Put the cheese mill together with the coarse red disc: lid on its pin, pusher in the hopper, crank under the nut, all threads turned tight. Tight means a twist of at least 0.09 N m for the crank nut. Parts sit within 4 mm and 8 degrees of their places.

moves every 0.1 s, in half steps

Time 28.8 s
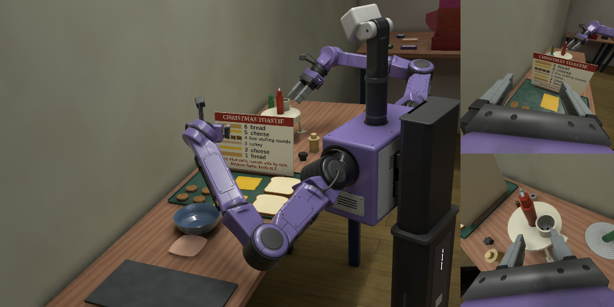C523 R549674751429566475467500595048e662653730 L473647628507527596599513489094e505683518

R553504386504466491500
R551514376505462489496
R550530378505462489500
R546546383505462489497
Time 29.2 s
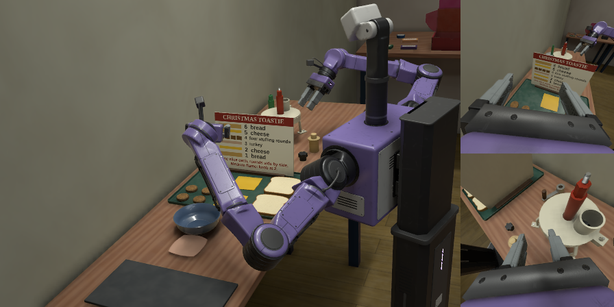C523 R557677731438570464449499586041e668657727 L473647627507527596599513489094e505683518

R541562394504464491500
R535568409506466492500
R529564430503472493500
R521550450502480494500
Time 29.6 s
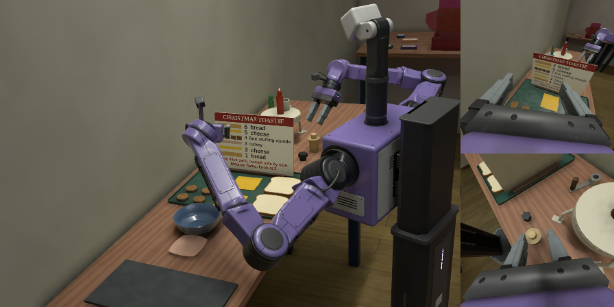C523 R562686718448574457436500577041e672662726 L473647628507527596599513489094e505683518

R511532472501488498500
hold
hold
hold
hold
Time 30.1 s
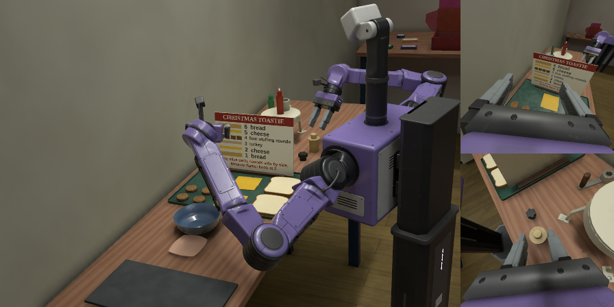C523 R564690715451574454432500573041e672663726 L473647628507527596599513489094e505683518

R494510493
R488520487
R482528482
R480528481
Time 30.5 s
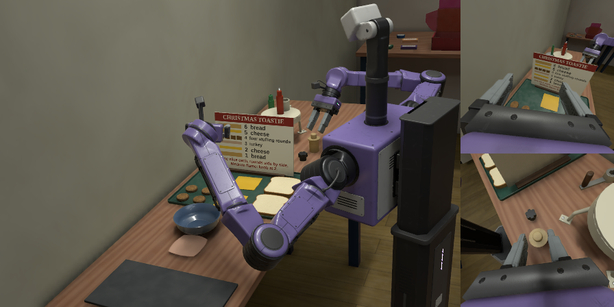C523 R562693713451574454432500573041e671663726 L473647628507527596599513490094e505683518

R483524484
R487518488
R494512493
R497506497
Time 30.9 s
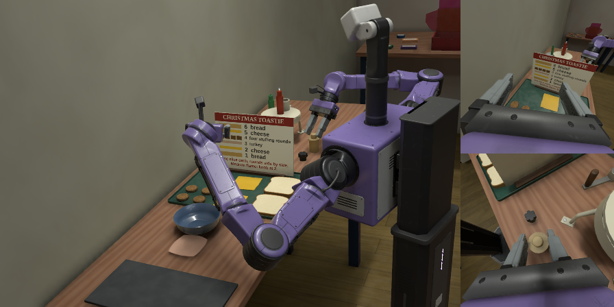C523 R560696711451574454432500573041e670661727 L473647628507527596599513490094e505683518

hold
hold
R500500500500500500460
R500500500500500500460
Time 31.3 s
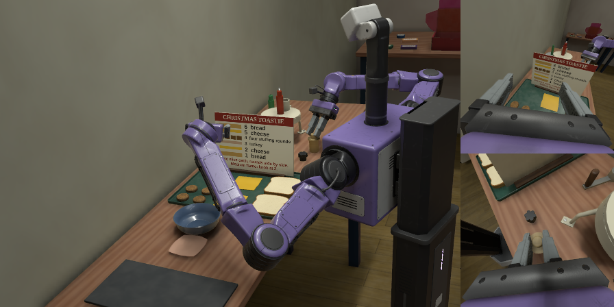C523 R560696711451574454432500573023e670661727 L473647628507527596599513490094e505683518

R500500500500500500477
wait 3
R501480503
R503460510
R504434532
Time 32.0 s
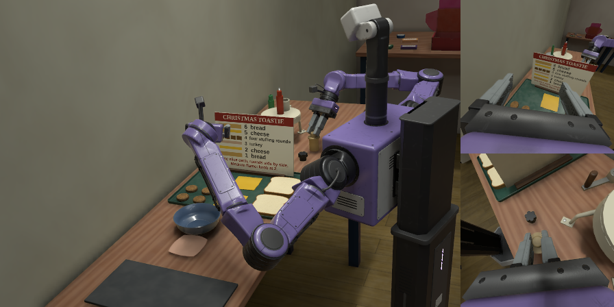C523 R560694711451574454432500573020e670661727 L473647628507527596599513489094e505683518

R508418555
R508408575
R507404587
R500402591
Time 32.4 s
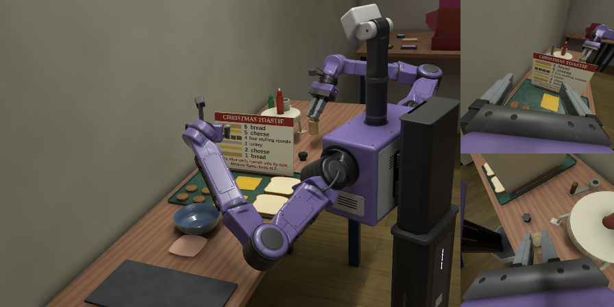C523 R561680722451574454432500573020e668657727 L473647628507527596599513490094e505683518

R490400589
R475400587
R463404584
R444418583
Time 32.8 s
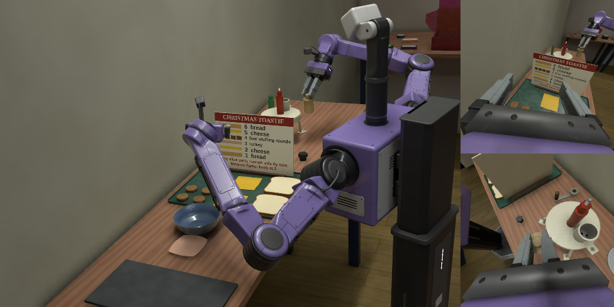C523 R558664736451574454432500573020e659646729 L473647628507527596599513490094e505683518

R427434583
R412456576
R405476567
R416492552
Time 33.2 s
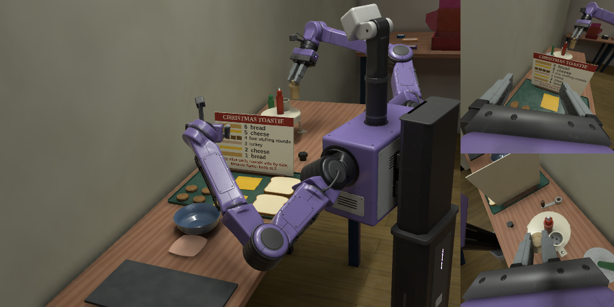C523 R546655749451574454432501573020e640637730 L473647628507527596599513490094e505683518

R435502538
R460504523
hold
hold
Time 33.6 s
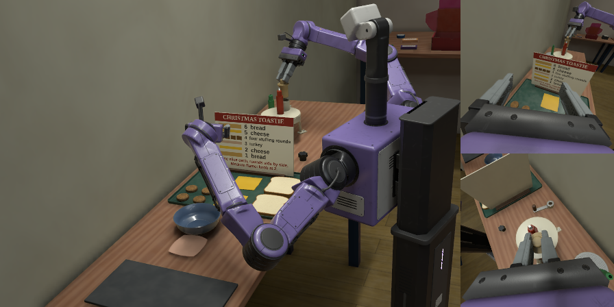C523 R537655754451574454432500573020e628636730 L473647628507527596599513490094e505683518

hold
hold
hold
R500510500
R500518500
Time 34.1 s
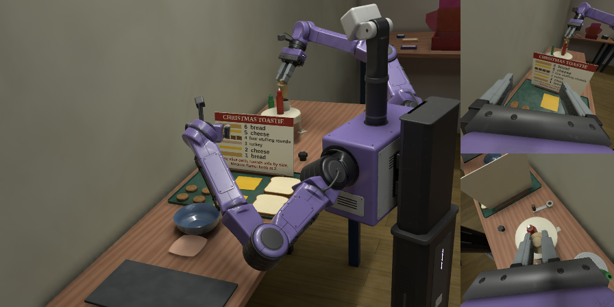C523 R537655754451574454432500573020e628636730 L473647628507527596599513490094e505683518

R500522500
R500518500
R500516500
R500514500
